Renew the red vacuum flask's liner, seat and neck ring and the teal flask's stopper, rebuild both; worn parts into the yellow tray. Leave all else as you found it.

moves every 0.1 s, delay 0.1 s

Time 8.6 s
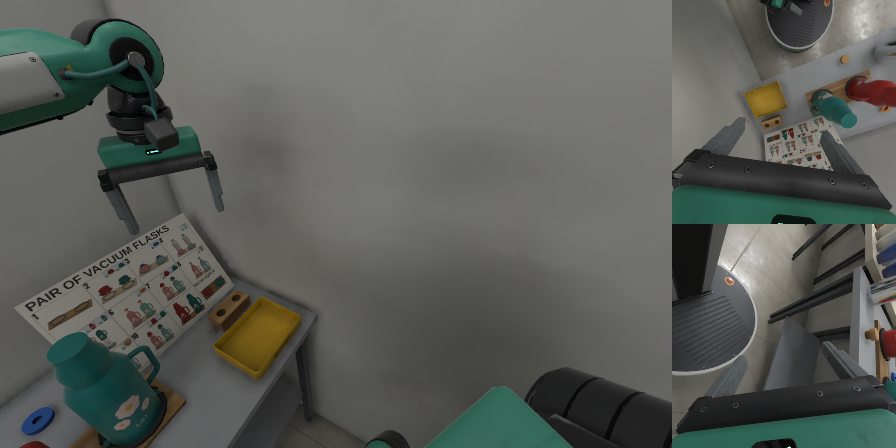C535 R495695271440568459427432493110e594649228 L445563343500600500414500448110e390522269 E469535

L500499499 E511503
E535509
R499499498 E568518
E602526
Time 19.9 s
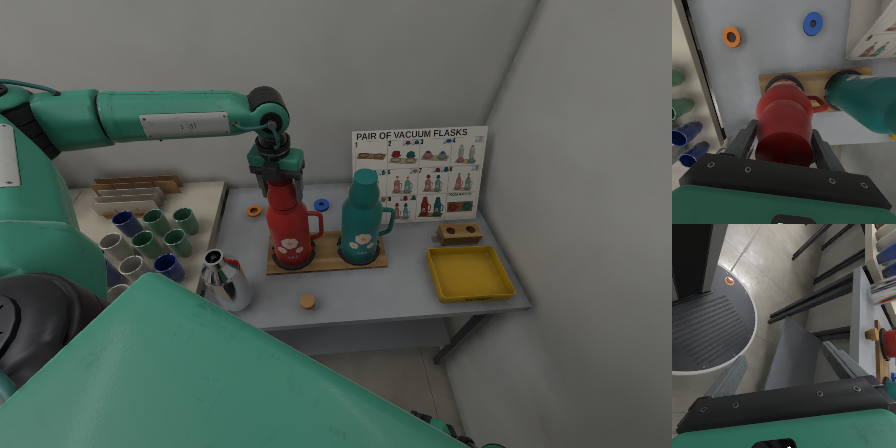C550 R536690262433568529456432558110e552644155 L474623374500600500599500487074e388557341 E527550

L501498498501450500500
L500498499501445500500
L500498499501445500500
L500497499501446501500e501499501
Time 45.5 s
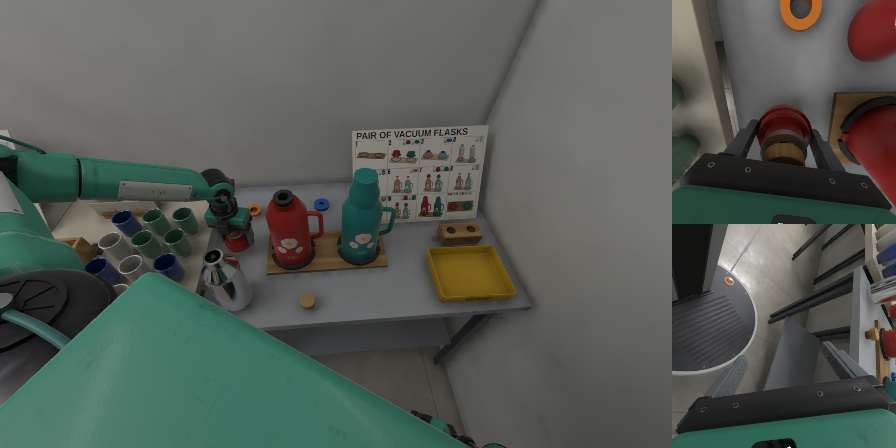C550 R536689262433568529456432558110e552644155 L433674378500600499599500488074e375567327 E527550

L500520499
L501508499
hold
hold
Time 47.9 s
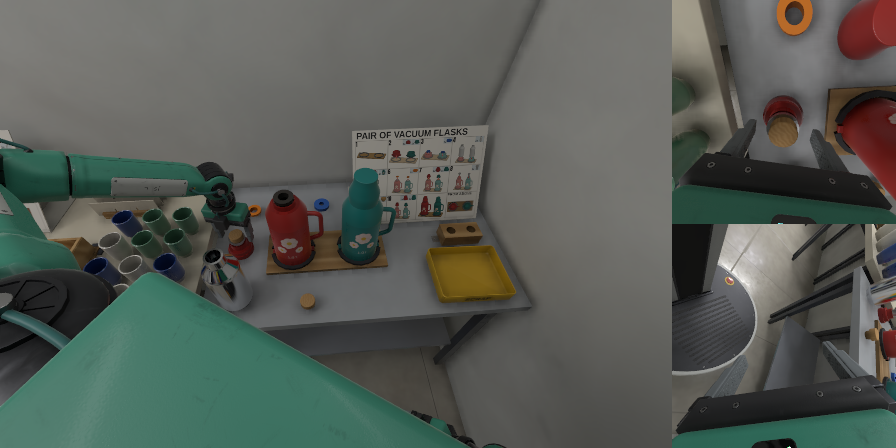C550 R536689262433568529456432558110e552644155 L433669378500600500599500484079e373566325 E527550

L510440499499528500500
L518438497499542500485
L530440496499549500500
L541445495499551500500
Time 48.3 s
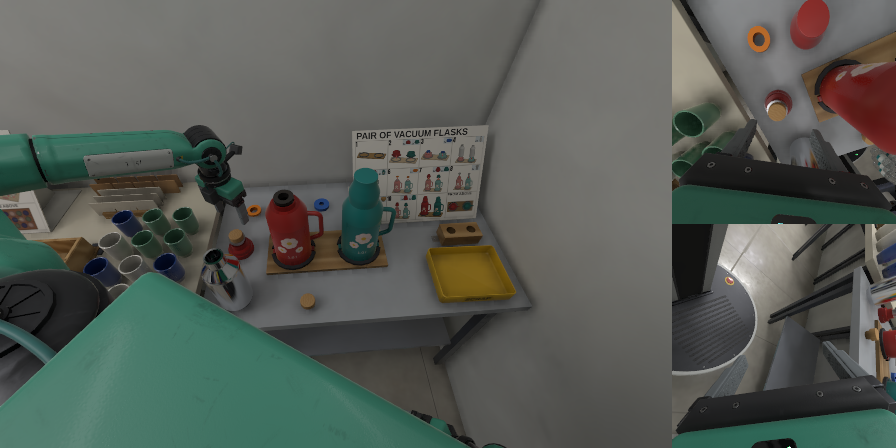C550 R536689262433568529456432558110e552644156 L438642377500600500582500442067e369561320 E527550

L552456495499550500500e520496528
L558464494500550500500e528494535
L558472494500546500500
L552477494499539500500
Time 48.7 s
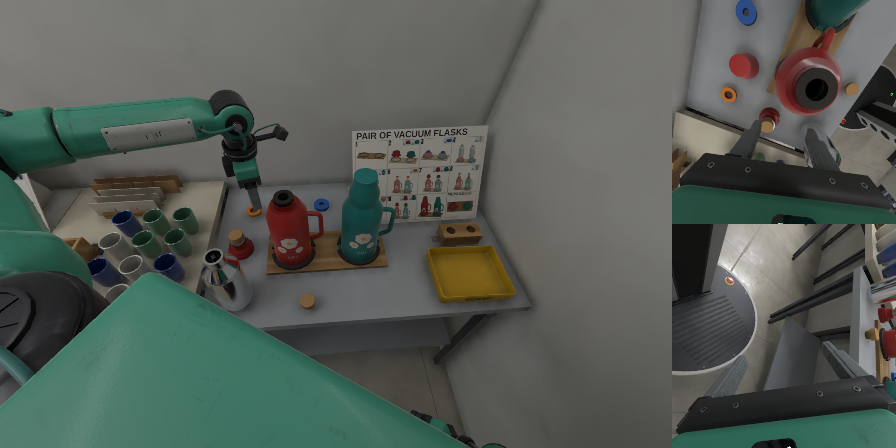C550 R536690262433568529456432558110e552644156 L456626376500600500531500405064e377560329 E527550

L539485494499525500500
L526491496500511500500
L513496497
hold
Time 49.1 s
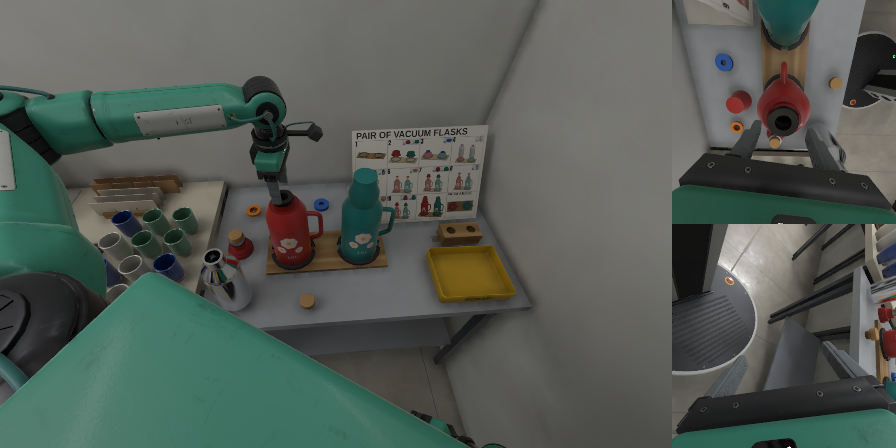C550 R535689262433568529456432558110e551644155 L473619374499600500492500400064e387559339 E527550

L500500499500500499500
hold
hold
hold
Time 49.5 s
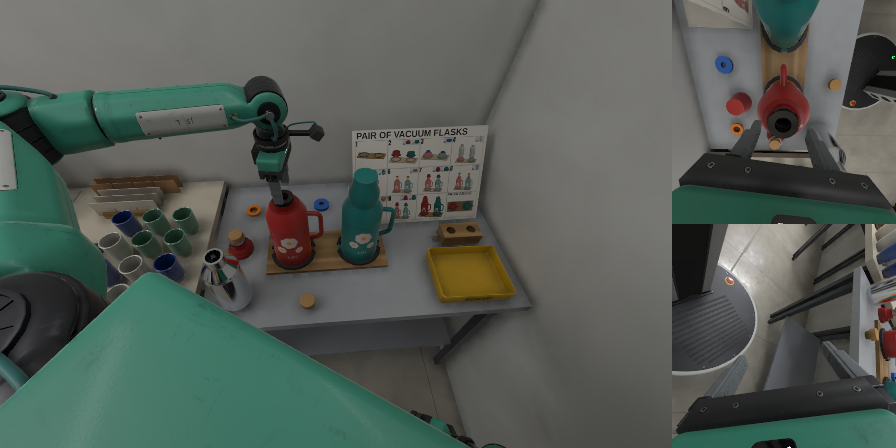C550 R536689262433568529456432558110e551644155 L474619374500600500492500400064e387559340 E527550

L500505499
L500512500
L500515500
L500512499
hold
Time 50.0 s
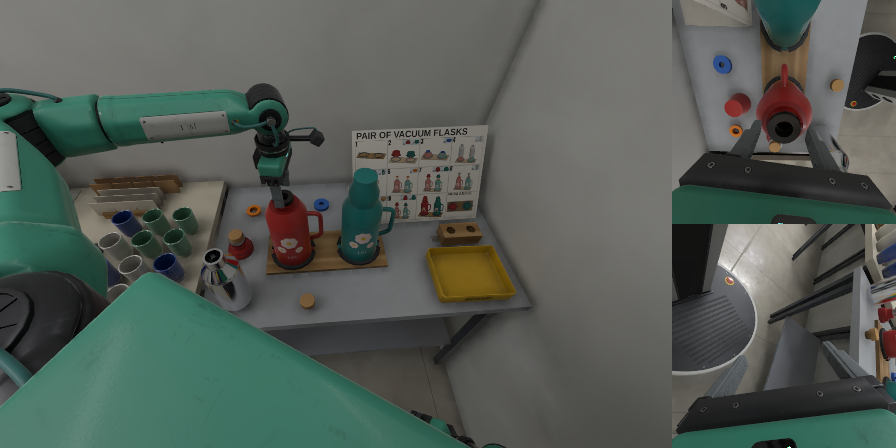C550 R536689262433568529456432558110e551644155 L473623374500600500492500400064e388560340 E527550

L501500498501500500460
L501499499501500500460
L500499499500500501460
L500499499500500501490
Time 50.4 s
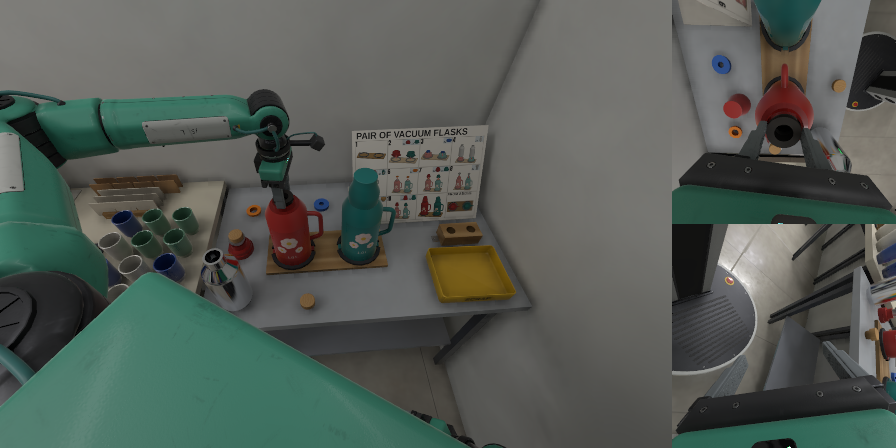C550 R536689262433568529456432558110e551644155 L474625374500600500492500400048e388560340 E527550

L501497499500500500490
L501488498500500500490
L503479497500501500500
L513478492500502500500
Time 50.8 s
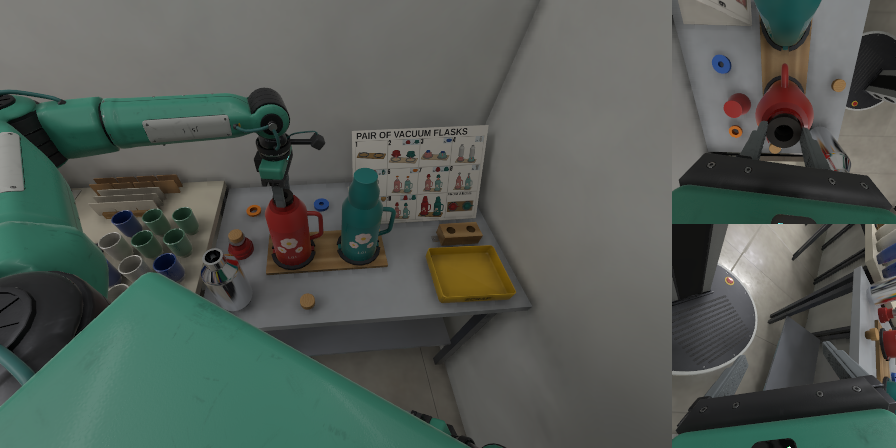C550 R536689262433568529456432558110e551644155 L474624374500600500492500400047e388560340 E527550

L525484487500505500500e516495513
L540494480500510500500e528497521
L552503474500515500500e538499526
L558511470500518500500e547502529
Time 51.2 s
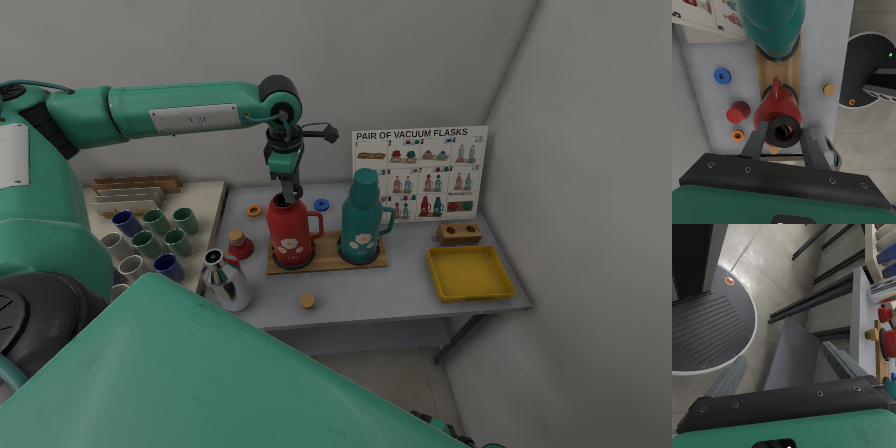C550 R536690262433568529456432558110e552644156 L483617370500600500484500401047e394558345 E527550

L559515470500519500500
L560517470500519499500
L560518472500519499500
L560519474500519499500
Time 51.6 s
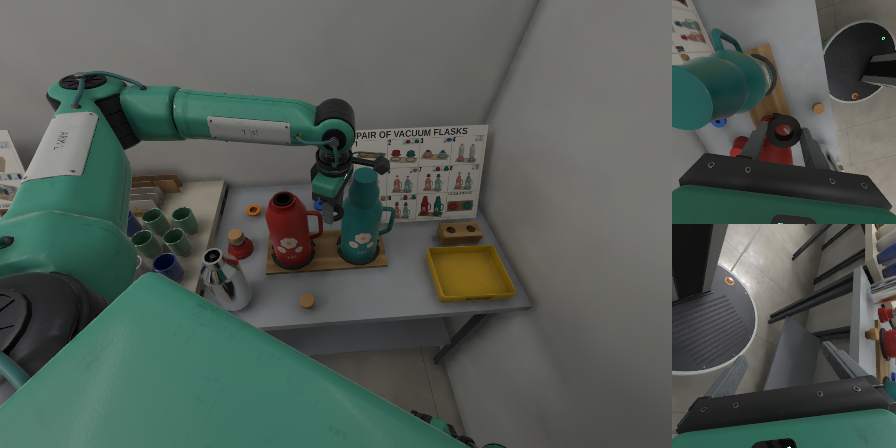C550 R535689262433568529456432558110e551644155 L507623358499600500458500409047e415560356 E527550

L561519477500519499500
L562518480500519500500e567511509
L562518483500519500500e566509505
L563519486500519499500e566509500
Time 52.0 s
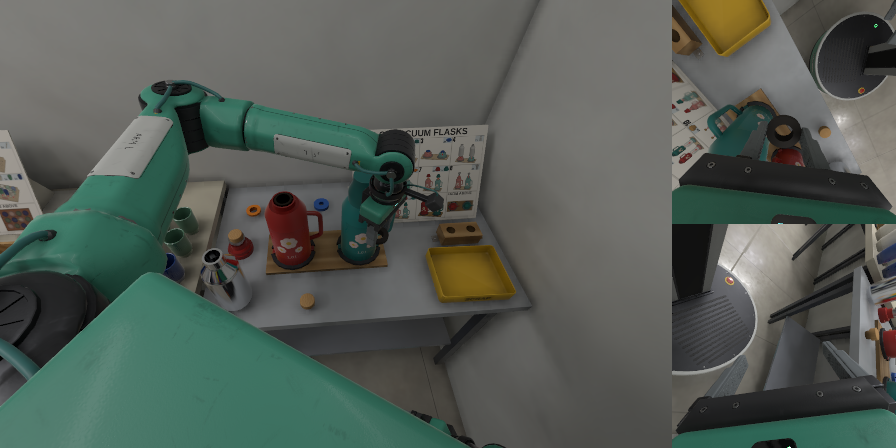C550 R535690262433568529456432558110e551644155 L533632348499600500435499424047e442566362 E527550

L564520489500519499500
L565518492500519499500
L564519495501519499500
L564520497501519499500
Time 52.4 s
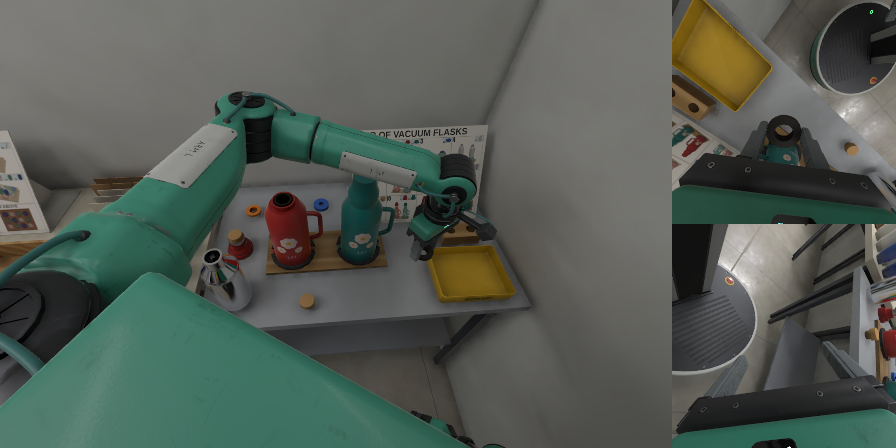C550 R535689262433568529456432558110e551644155 L559640343499600499417499445047e470570361 E527550

L562522499500519499500
L560527499500519499500
L556532500501518499500
L547537500501517499500
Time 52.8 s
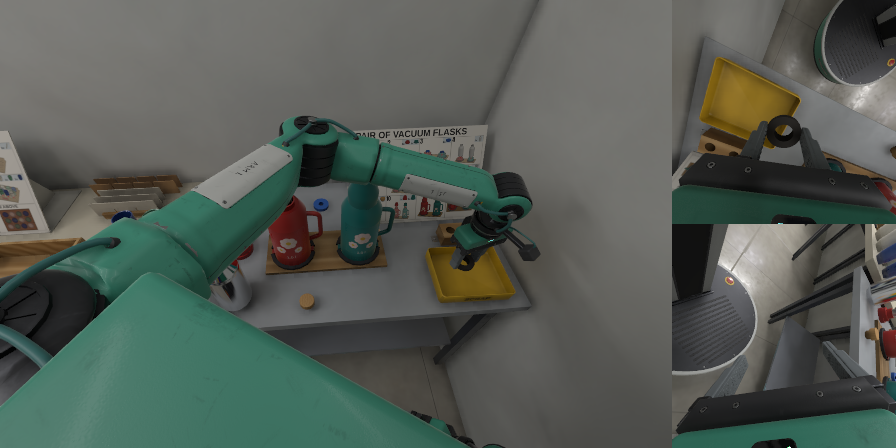C550 R535690262433568529456432558110e550644155 L586650342499600499405499470047e495577351 E527550

L535540500501515499500
L520536501501510499500
L507526502
L500513503
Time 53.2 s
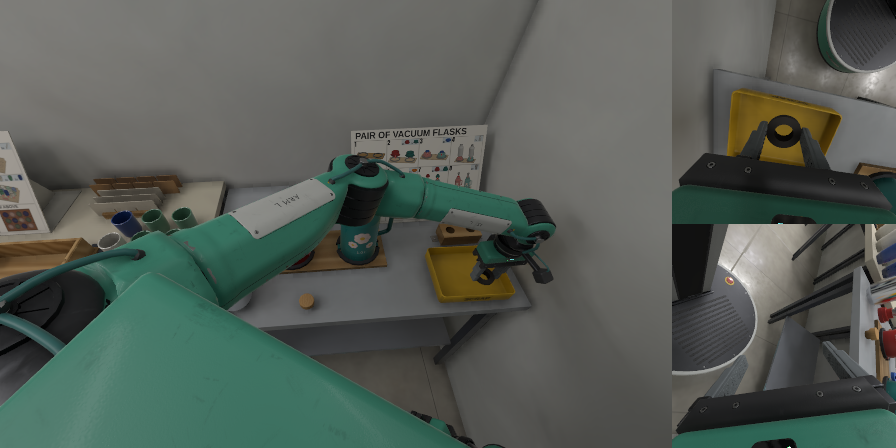C550 R535690262433568529456432558110e550644155 L602666342499600500400499490047e512586337 E527550

L498504502
L498499500500500500500
hold
hold
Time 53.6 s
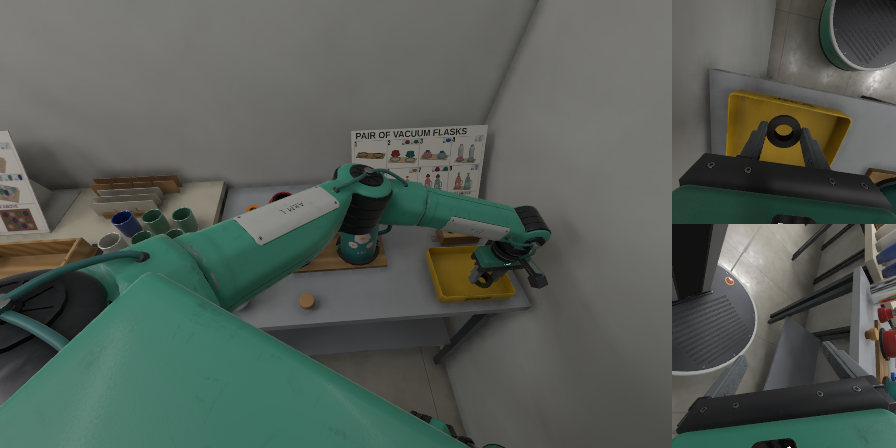C550 R535690262433568529456432558110e550644155 L602669342500600500400500491047e513588336 E527550

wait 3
L497499501
hold
L497499501
hold
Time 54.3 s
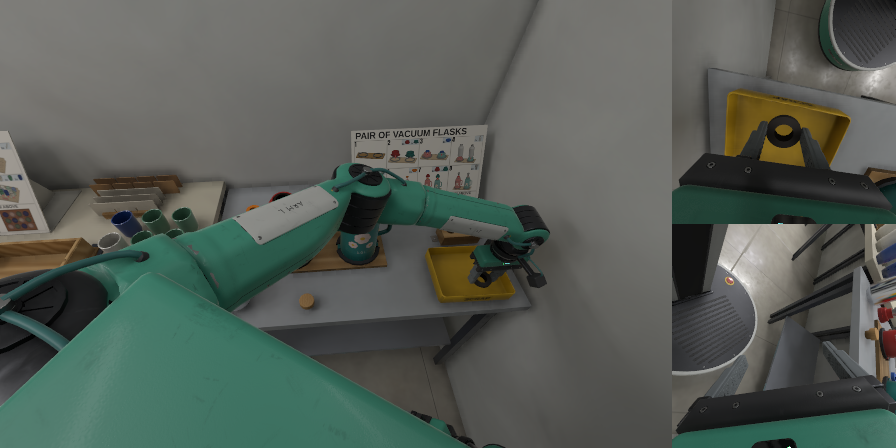C550 R535690262433568529456432558110e550644155 L602669343500600500400500491047e513588336 E527550

hold
L499500500
L499507500
L499515500
L498522499
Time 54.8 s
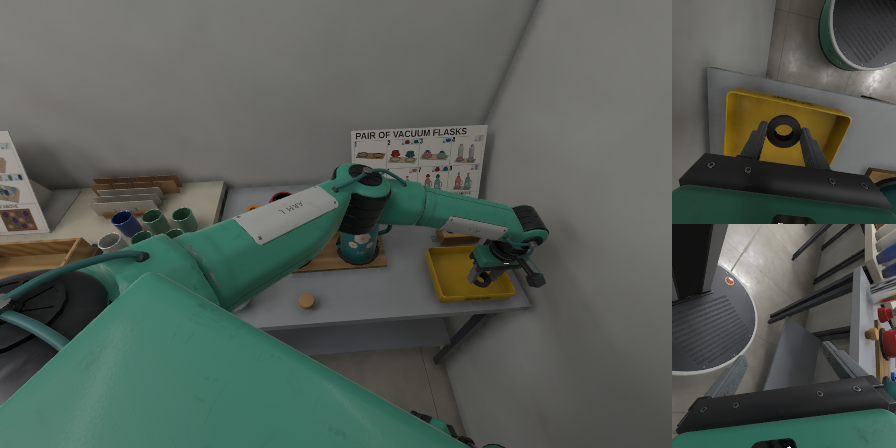C550 R535690262433568529456432558110e550644155 L602670343500600500400500491047e513588336 E527550

L499524499
L499520499
L499513499
L499506500
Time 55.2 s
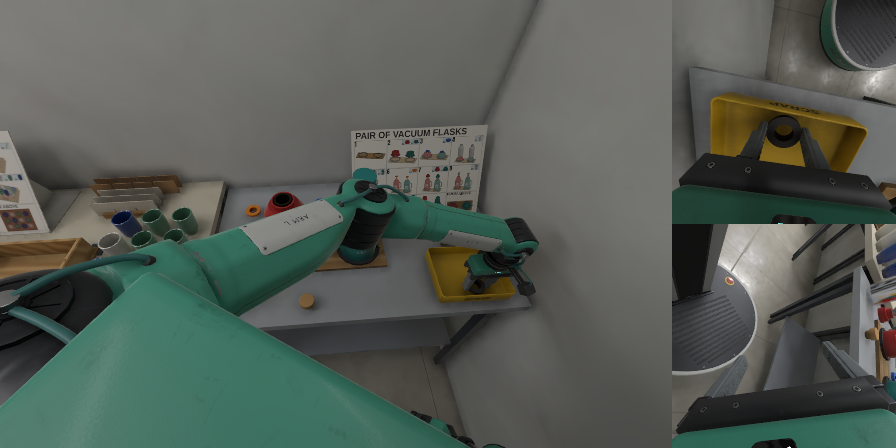C550 R535690262433568529456432558110e550644155 L601680343499600500400499491047e515593332 E527550

hold
hold
L498500499500500500510
hold
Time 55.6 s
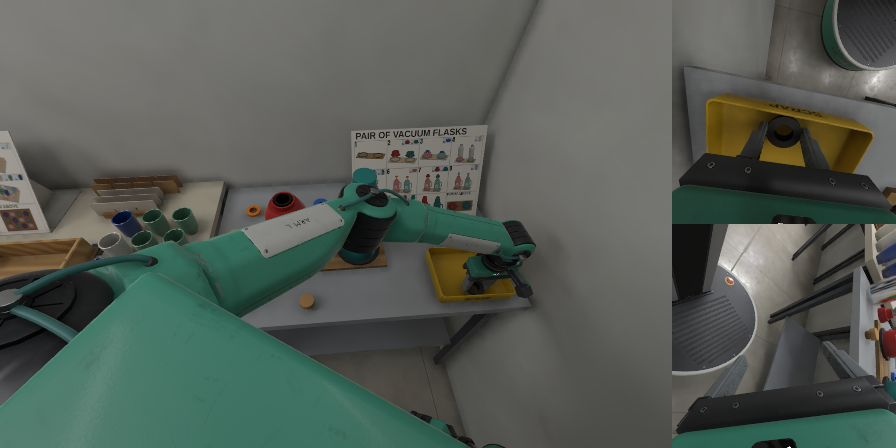C550 R535690262433568529456432558110e550644156 L602682343500600500400500491047e515594331 E527550

hold
hold
L499496499
L499485500
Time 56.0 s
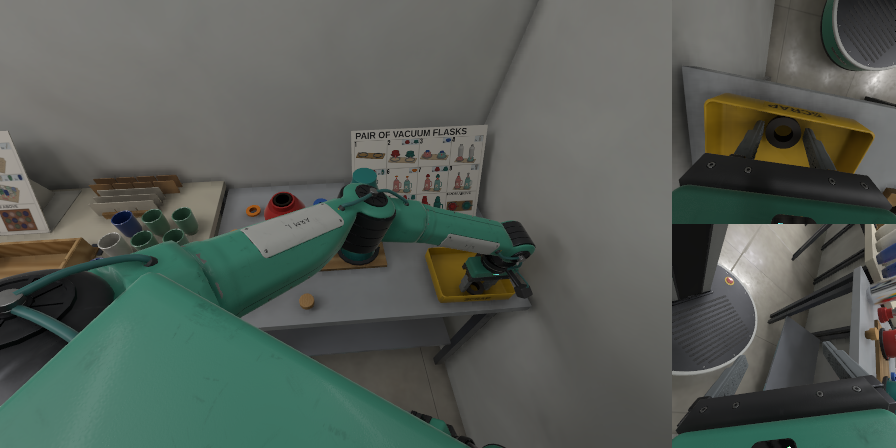C550 R535690262433568529456432558110e550644155 L601682343500600500400500491057e515594331 E527550

L498473500
L494466500500501500500
L486464500500502500500
L470463501499505500500
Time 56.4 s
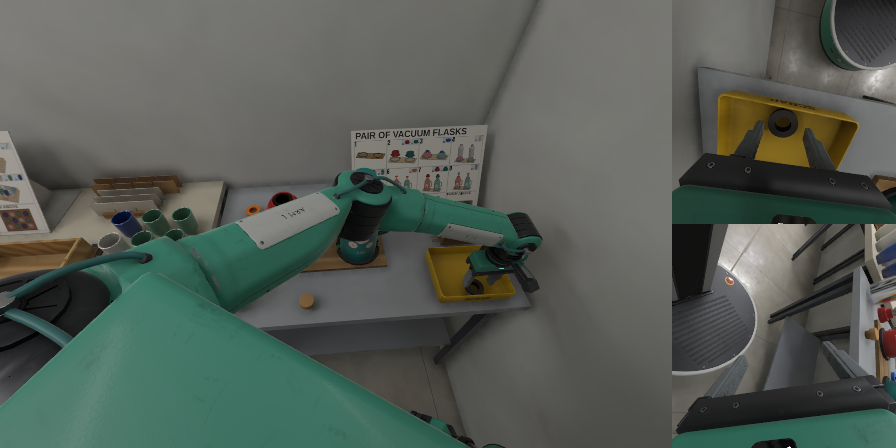C550 R535690262433568529456432558110e550644155 L601675343500600500400500491057e512589336 E527550

L453463501499509500515
L442466501500511500500
L437469500500511500500
L435472500499511501500
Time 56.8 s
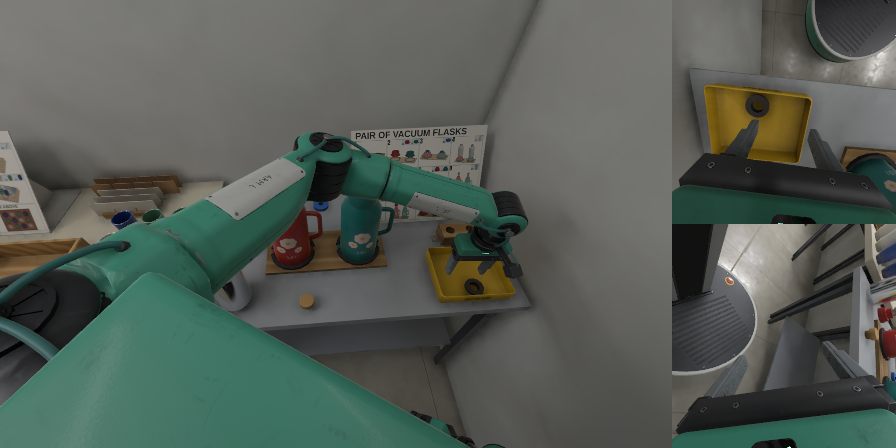C550 R535690262433568529456432558110e550644155 L584658343500600501400500503072e494580351 E527550

L435474501499512501500
L435475503499512501500
L435475505499512501500
L435474508499512501500
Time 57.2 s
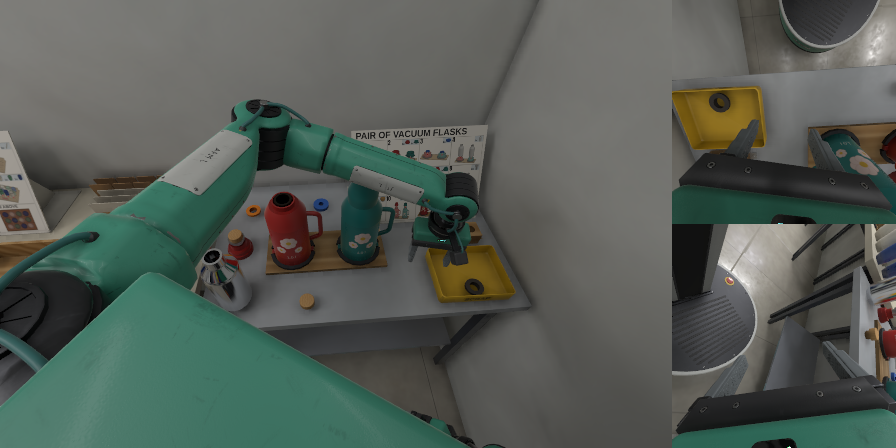C550 R535690262433568529456432558110e551644155 L558647344501600501402500519072e469571361 E527550

L435474511499512501500
L436474514500511501500
L437475516500511501500
L438475519499512501500
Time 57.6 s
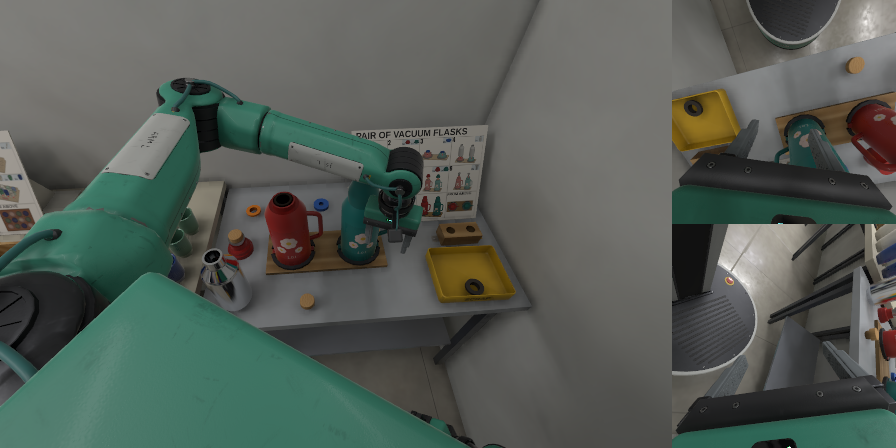C550 R535689262433568529456432558110e551644155 L531636349500600501406500535072e441564363 E527550

L439474522499512501500
L440475525500512501500e438485479
L440475527500512500500e443487476
Re500501501 L440477528499512500500e445490473
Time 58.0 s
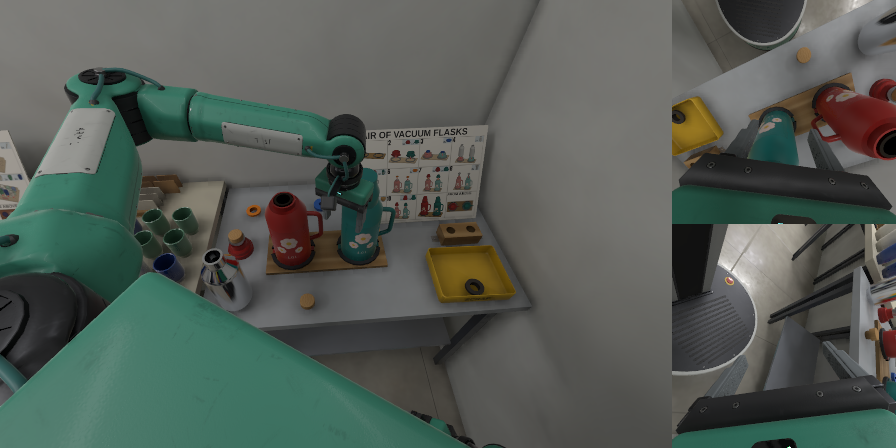C550 R535689262433568529456432558110e551644155 L506626358500600500414500551072e415558356 E527550

L441480527500511501500e452495472
L446487524500510501500e459499473
L454492522500508501500e468499477
L469503515500505501500
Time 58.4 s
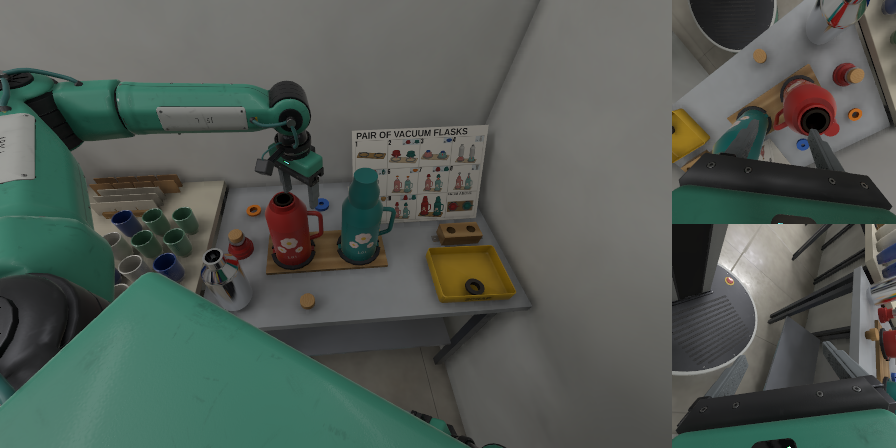C550 R536689262433568529456432558110e551644155 L482618369501600500423501564072e393555344 E527550

L484509507
L494508502
hold
L500499499
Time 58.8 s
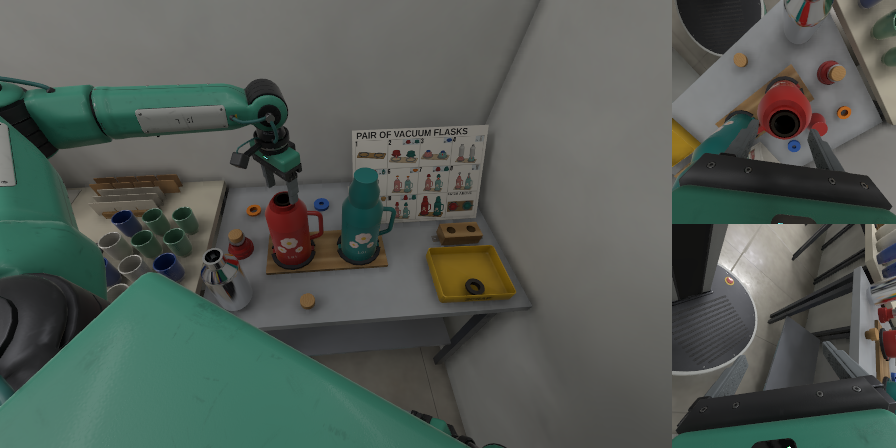C550 R536689262433568529456432558110e551644155 L473620374500600500426500568072e388556340 E527550

hold
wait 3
L502499498
hold
L502499498
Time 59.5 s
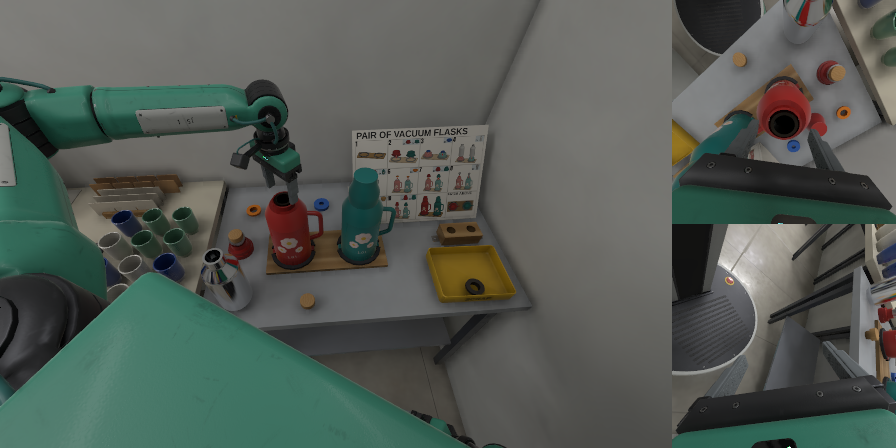C550 R536689262433568529456432558110e551644155 L474621374500600500426500567072e388556340 E527550

hold
hold
L500507498
L500515498
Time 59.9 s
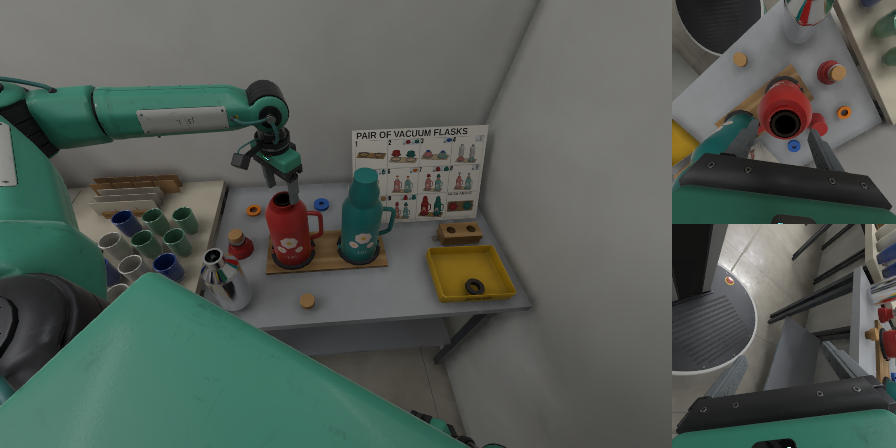C550 R536689262433568529456432558110e551644155 L474621374500600500426500567072e388556340 E527550

L500517498
L500514499
L500507499
L500502498500500500460
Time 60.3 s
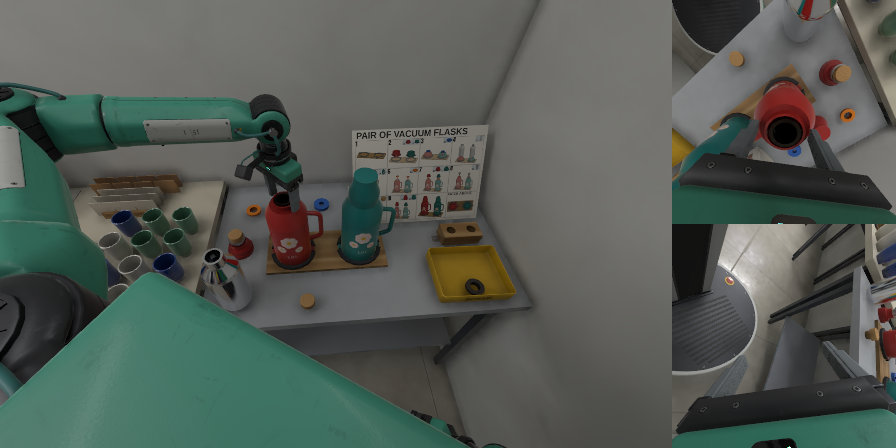C550 R536689262433568529456432558110e551644155 L474628374500600500426500567072e388558341 E527550

L501499498500500500460
L501499498500500500460
L501499498500500500490
L501499498500498500490
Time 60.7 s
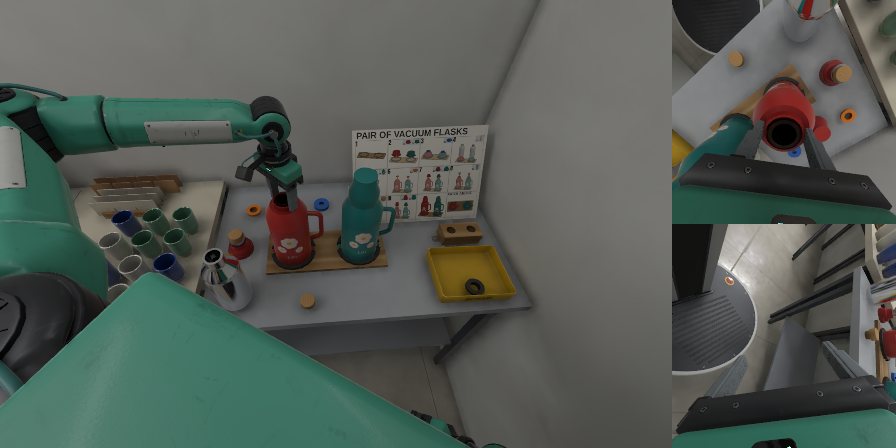C550 R536689262433568529456432558110e551644155 L474628374500600500426500567057e389558341 E527550

L501499499500487500490
L501499499500474500500
L501499498500459500500
L500499498501449500500e500499501
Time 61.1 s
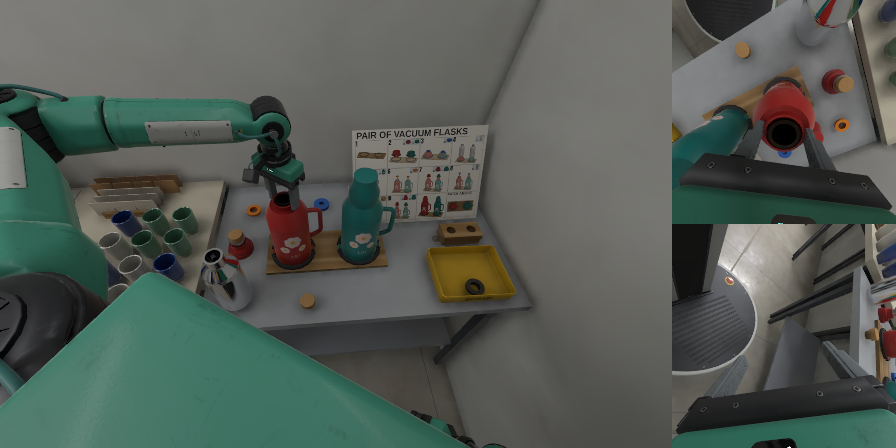C550 R536689262433568529456432558110e551644155 L474628374500600500412500548057e389558341 E527550

L500499498501444500500
L500499499500444500500
L500499499500444500500e501500502
L500499498500443501500
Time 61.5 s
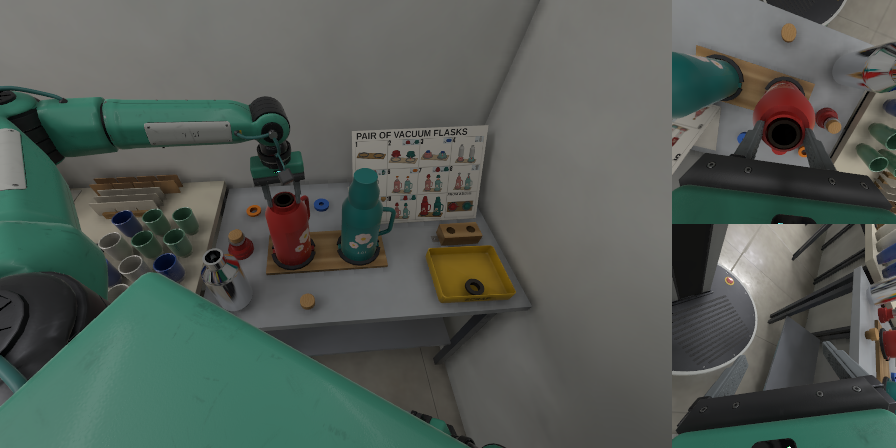C550 R536690262433568529456432558110e551644155 L474628374501600500405500470057e388559341 E527550

L500498498501444501500
L500498498500445501500
L500499498500444501500e501499502
L500498498500443501500
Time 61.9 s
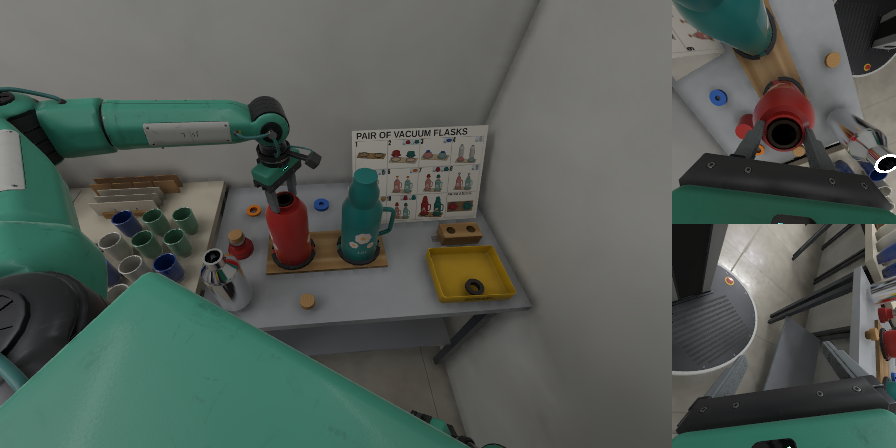C550 R536690262433568529456432558110e551644155 L474628374501600500447501415057e388559340 E527550

L500498498500443501500
L500498498499444501500
L500498498499444500500e502499502
L501498498500444500500
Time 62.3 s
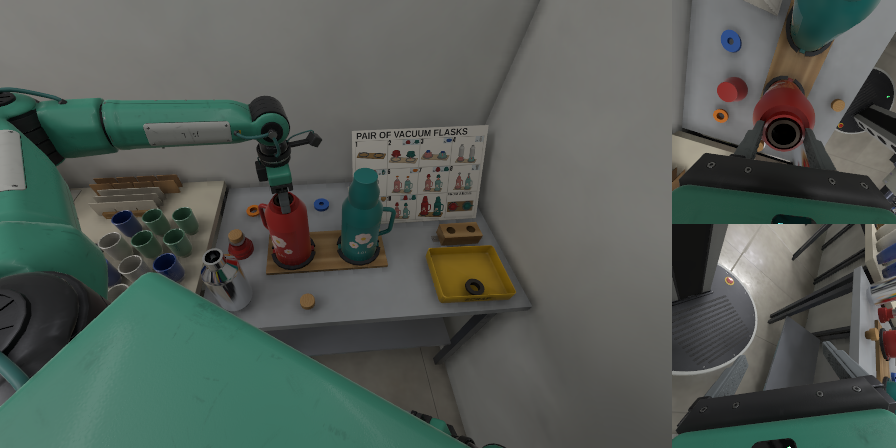C550 R536689262433568529456432558110e551644155 L473628374500600501526501403057e388559340 E527550

L501498498500444500500
L501498498500444500500
L500498498500443500500e501499501
L500498498500444500500
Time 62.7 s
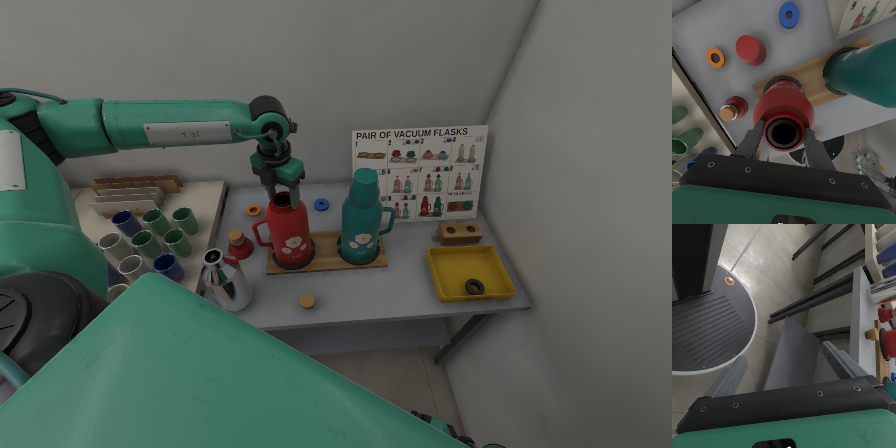C550 R536689262433568529456432558110e551644155 L474628374500600500593500463057e388559340 E527550

L501498498500444500500
L501498498500444501500
L501498498500444501500e502500502
L500498499500444500500
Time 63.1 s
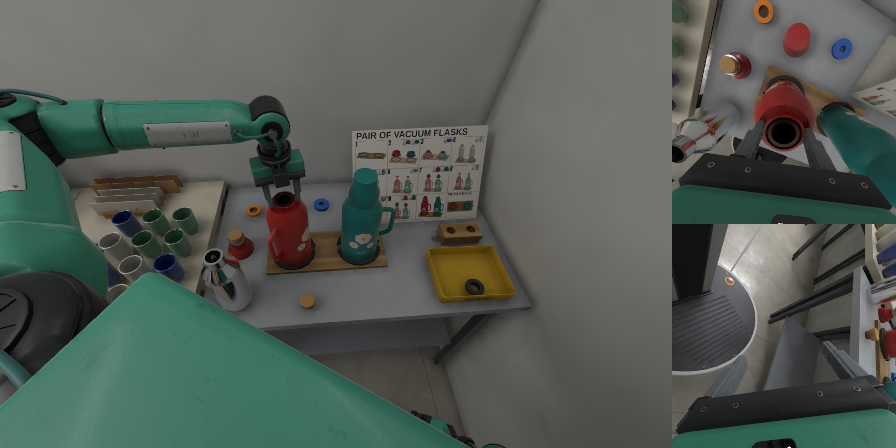C550 R536690262433568529456432558110e551644155 L474627374500600501591500542057e388560340 E527550

L500499498500446500500
L500499498500450500500e500497501
L500498498500461501500
L500499499499474501500
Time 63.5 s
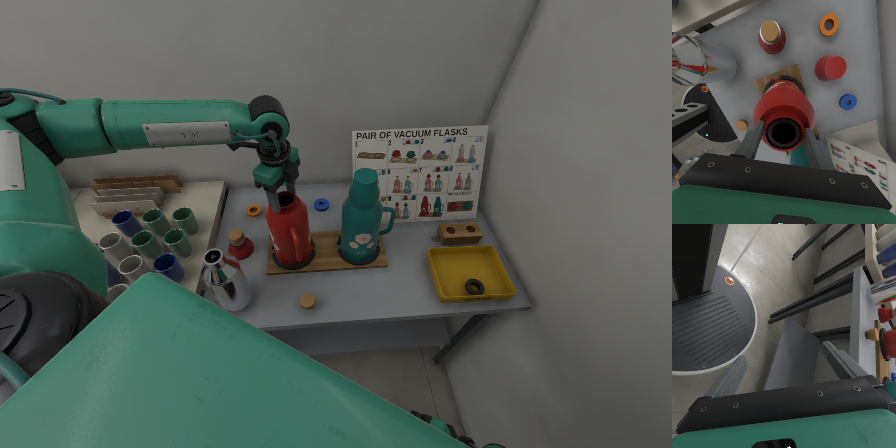C550 R536690262433568529456432558110e551644155 L474627374501600501538499592057e388559340 E527550

L501499499499486501500
L500499498499495500512
L500498497
hold
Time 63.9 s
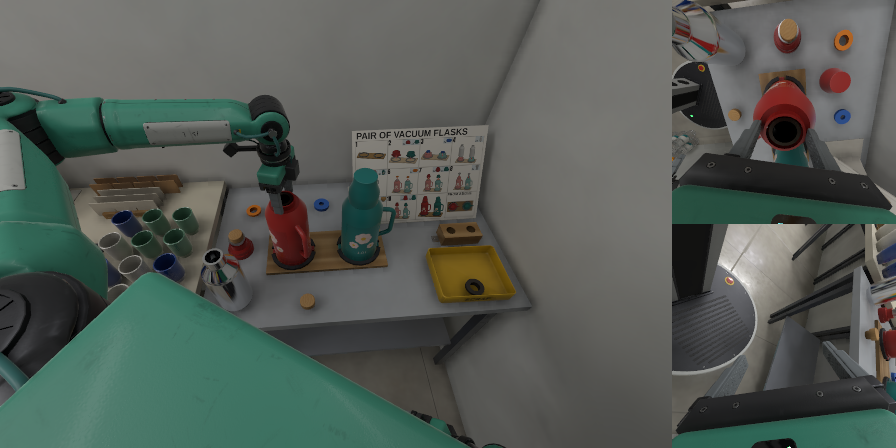C550 R536690262433568529456432558110e551644155 L473627374501600500521500598069e388559340 E527550

L501498499
L501498499500502501500
L501498499500513500500
L500499499500527500500
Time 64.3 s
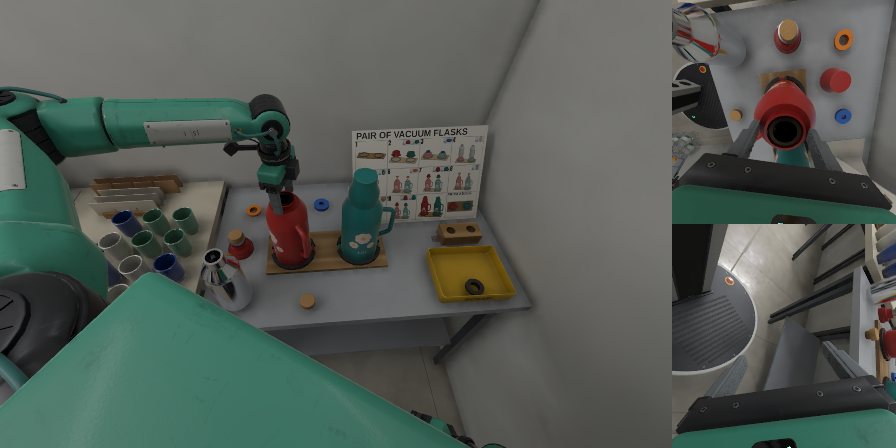C550 R536690262433568529456432558110e551644155 L474627374500600500522500598069e388559340 E527550

L500499498500542500500
L500499498500552500500
L501499499500556500500
L500499499500557500500e500497501
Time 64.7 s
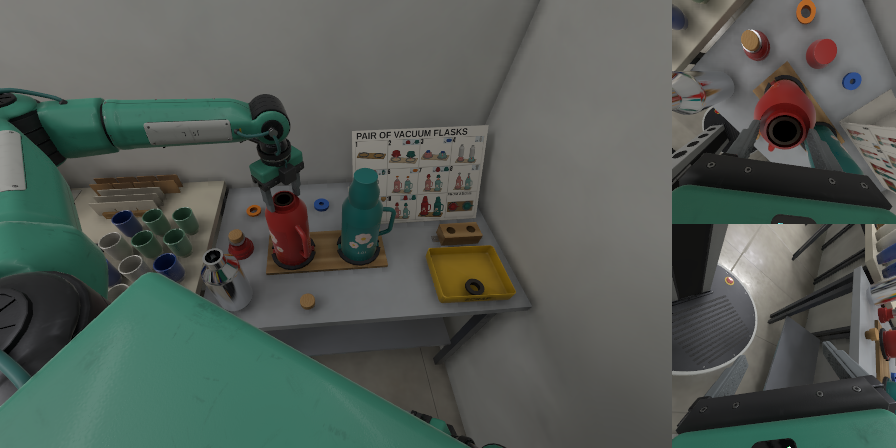C550 R536690262433568529456432558110e551644155 L474627374500600500570500571069e388560340 E527550

L500499499500558500500
L500498498500558500500
L501499498500558500500
L501499499500558500500e500498501
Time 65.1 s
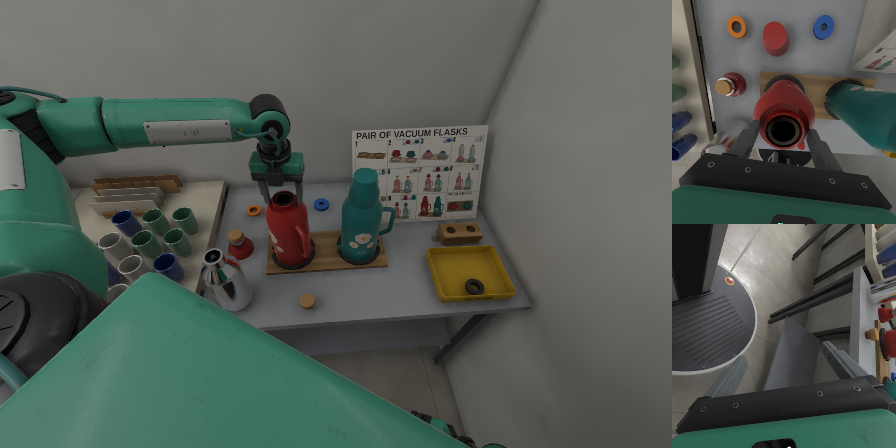C550 R536689262433568529456432558110e551644155 L474627374500600500599500486069e388559340 E527550

L500499499500558500500
L500498499499557500500
L500499498499558500500
L501499499500558499500e499499500
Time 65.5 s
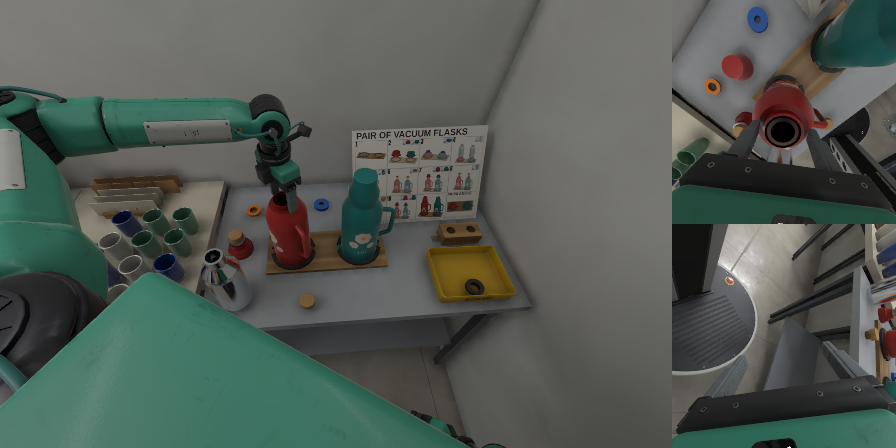C550 R536690262433568529456432558110e551644155 L473627374500600500564500423069e388559341 E527550

L501499499500558499500
L500498499500557500500
L500499498500557500500e500499501
L500499498500558500500
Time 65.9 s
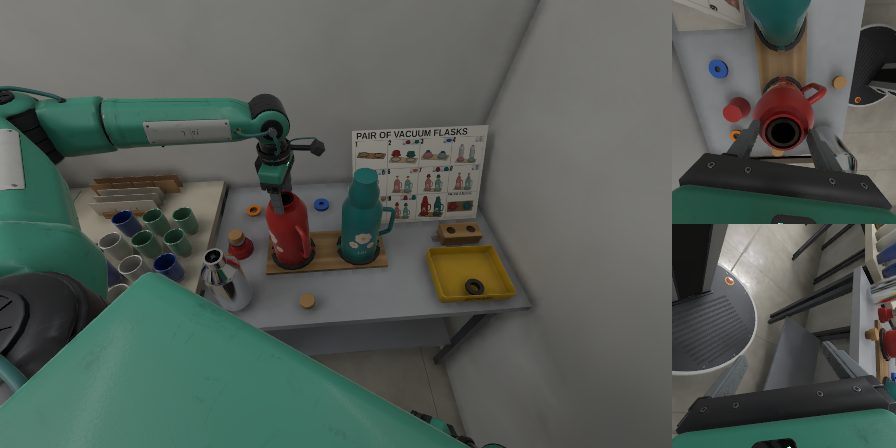C550 R536689262433568529456432558110e551644155 L474627374500600500475500403069e388559340 E527550

L501499499500558500500
L501499499499558500500e502499502
L501499499499557500500
L500499498500558500500
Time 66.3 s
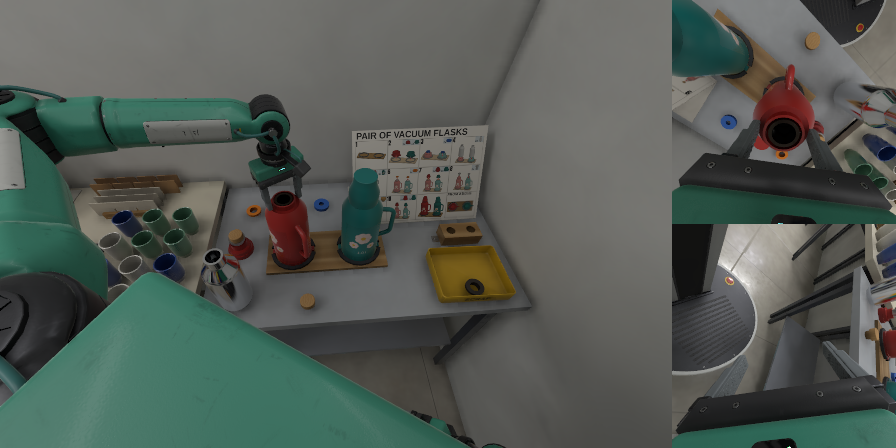C550 R536690262433568529456432558110e551644155 L474627374500600500417500445069e388559340 E527550

L500499498500556500500
Re500501501 L500499498500552500500e501497501
L501498499500540500500
L501498499500528500500
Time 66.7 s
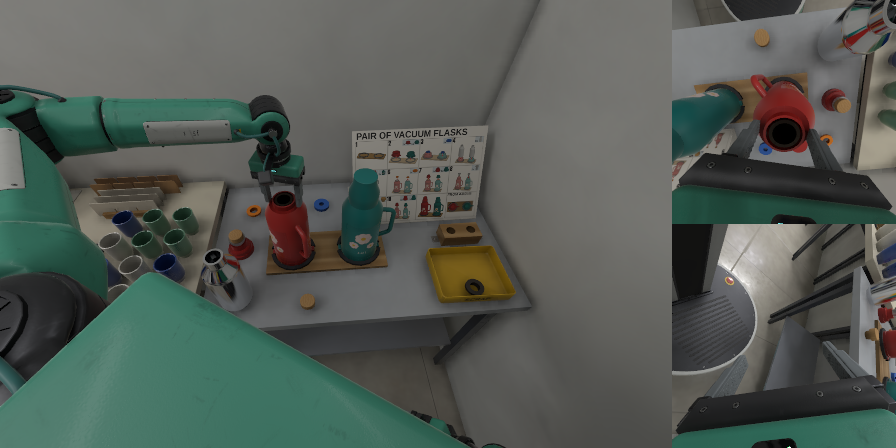C550 R536690262433568529456432558110e551644155 L474627374500600500404500529069e388558340 E527550

L500499499500514500500
L500499499500505500500
hold
hold
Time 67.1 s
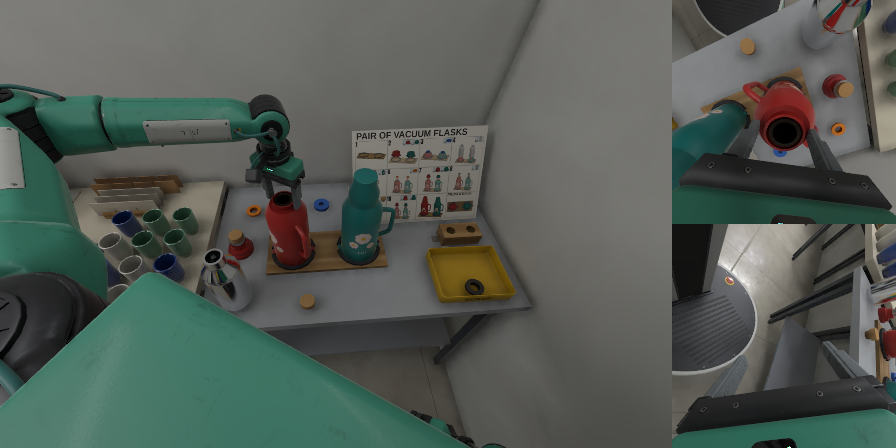C550 R536690262433568529456432558110e551644155 L474627374500600500411500546069e388558340 E527550

L501499498500500500460
L501499498500500500460
L500499498500500500460
L500499498500500500490
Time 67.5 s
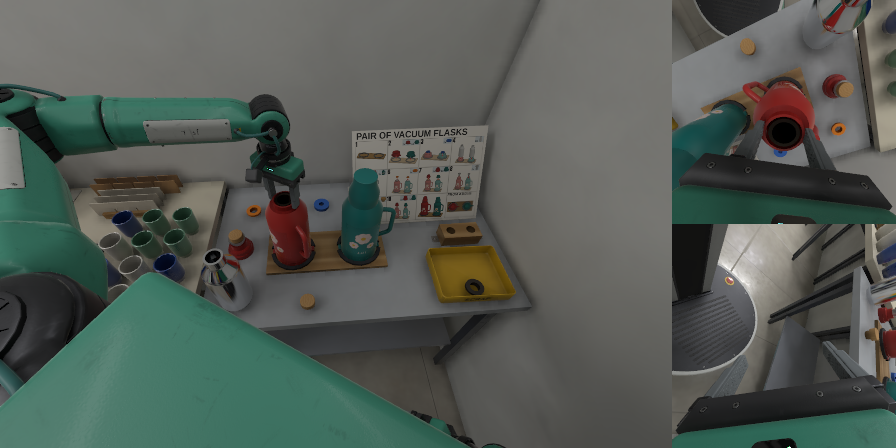C550 R536690262433568529456432558110e551644155 L474627374500600500411500546057e388558340 E527550

L500499499500497500490
L501499499500486501490
L501499499501473501500
L501499498501459501500
